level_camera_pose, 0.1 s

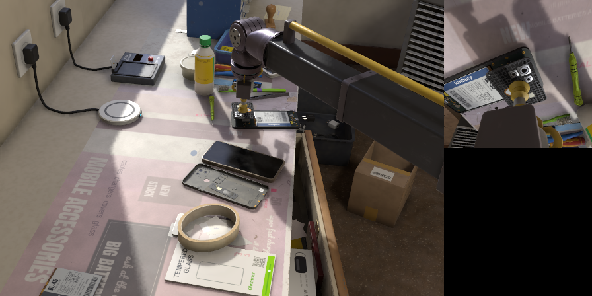R 74 703 1138, 0 100 0, -99 0 12, 0. Camera 733, 2 58 81, 100 -3 0
R518676535500600500401500512000

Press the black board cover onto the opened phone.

R519676535500600500401500512000
